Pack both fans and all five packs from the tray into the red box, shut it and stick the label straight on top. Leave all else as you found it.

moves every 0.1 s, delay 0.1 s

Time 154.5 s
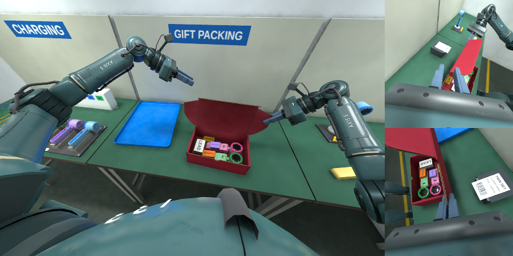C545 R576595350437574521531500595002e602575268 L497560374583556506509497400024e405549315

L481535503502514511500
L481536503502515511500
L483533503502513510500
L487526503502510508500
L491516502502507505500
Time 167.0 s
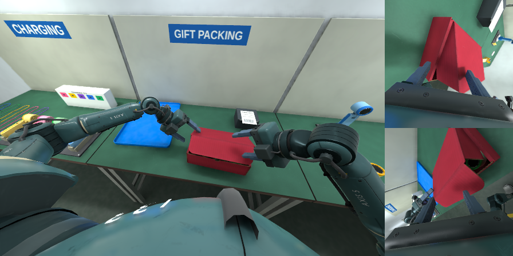C545 R535588314455571553547570446067e607591243 L497607345568573497573431497085e397567304

R492501502
R500500500500500501497
hold
R500500500500500500497
R500500500
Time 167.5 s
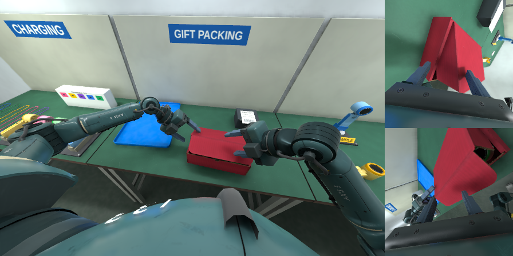C545 R531588316454571553546570446058e602593248 L497607345569573497573431497085e397567304

R500501500
R500507502
R500512503
R500515503
R500514503 L500499502500500502500
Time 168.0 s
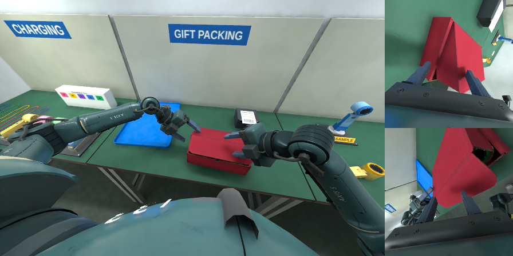C545 R531592316454571553546570446058e602594246 L497607345569573497573431497085e397567304

R501512504 L501490510503501507500
R501509504 L504483520506503512500
R500506503 L512488530507503514500
R500504502 L520498536507502514500
L523502539507502514500
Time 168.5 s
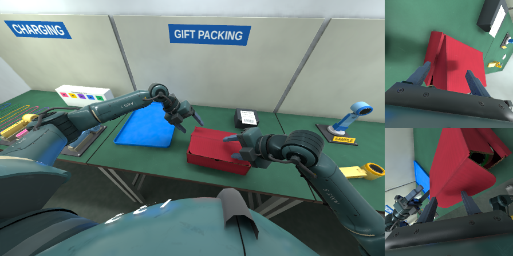C545 R531596318454571553547570446058e602595244 L500602355555583501583445490085e405563312

R500502501501500501500 L525504537507503514500
R500502501 L532509530507502514500
R500502501 L539515522507502514500
R500502502 L543518517507502514500
R500502502 L543520514508502514500
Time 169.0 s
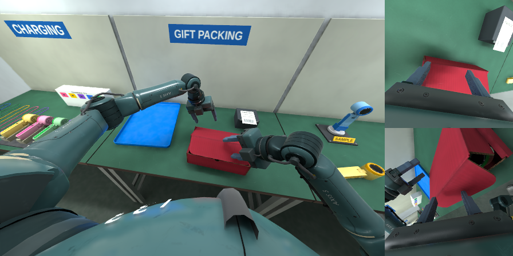C545 R531597318454571554546571447058e602595243 L517607370532594510593470481085e434559323

R500502502 L541527503508503514500
R500502502 L535534491507503513500
R500502503 L524531486505501507500
R501503504 L513523488502500502500
R501506506 L504513494
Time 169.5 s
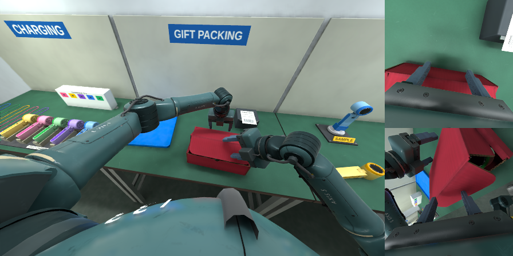C545 R531598319454571554546571446058e601596243 L534621369513597520597492476085e462560321

R502509509 L501505497
R503509511
R503508512
R502510508
R501516503500500499500
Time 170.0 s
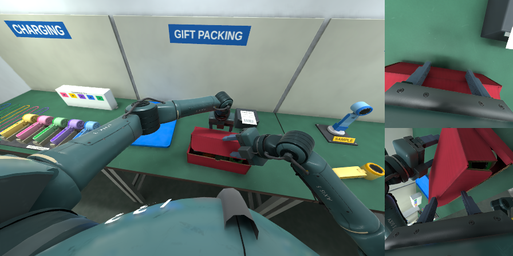C545 R532601323453570554546571447058e601596243 L535623368513597520597492476085e463561321

R501520499
R500521497
R500518497
R500511497
hold
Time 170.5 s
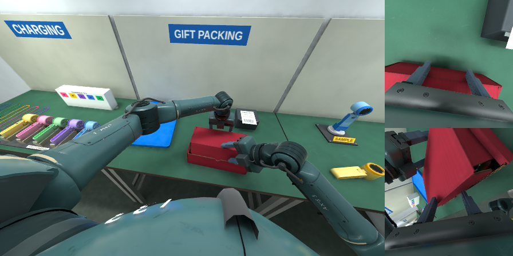C545 R531609320453570554546571447058e601598238 L535623368513597520597492476085e463561321

R501503499
hold
R501502500
L501500499500500500497
L499493500
L497483502
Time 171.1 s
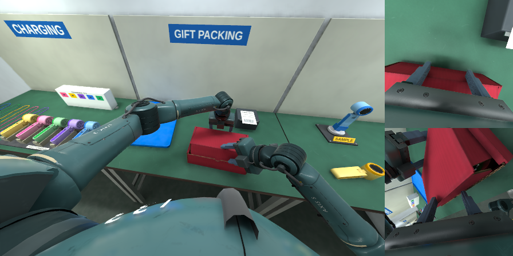C545 R531609320453570554546571447058e601598237 L535623368513597520597492475082e463561321

L494469504500499500497
L490462503
L483465489502499500497
L476474474504499501500
L472483463505499502497
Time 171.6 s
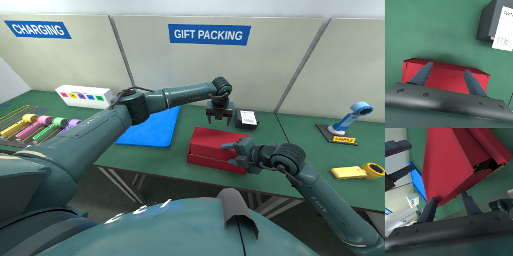C545 R531609320453570554546571447058e601599237 L529607365513597522597492477076e455555324

L472488460506500503500
L473491458506500503497
L474493458505500503500
L480500462503500502497
R501501499 L486507467
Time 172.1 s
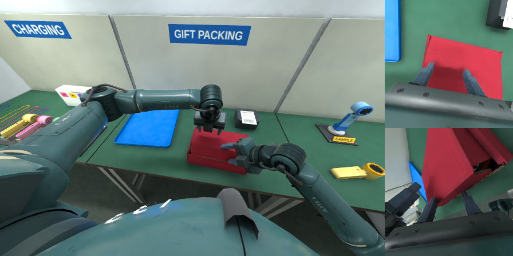C545 R531609320453570554546571447058e601599237 L515601344509594533597499477067e436552325

R504499493 L493512477500500501497
R506497486 L497512488
R507494483 L499509494499500500497
R507493483500500500497 L500505497499500500500
R508490487 L499504499499500501497
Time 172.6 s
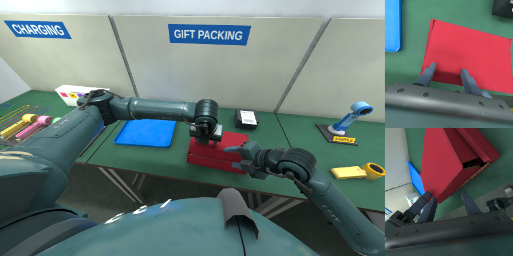C545 R534608314454571554547571447056e603597233 L512605336509594533597499477061e433555324

R510485492500500501497 L499504499
R518476494501501502500 L500504499
R527469497502502503497 L500503499
R534475510505502505500 L500503499500500500500
R537488526508503508497 L499503499
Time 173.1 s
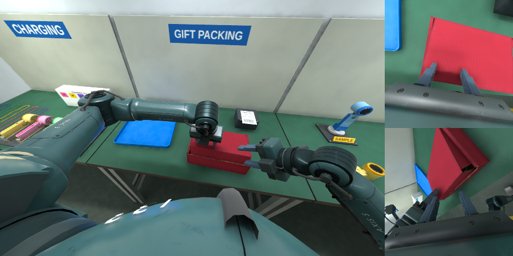C545 R544596311453568556543574448049e611591228 L512606336508594533597500477058e433556324

R537500537509504510500
R535506541510505510497
R533509542510505510500
R531511542509505510497
R531511542509505509500
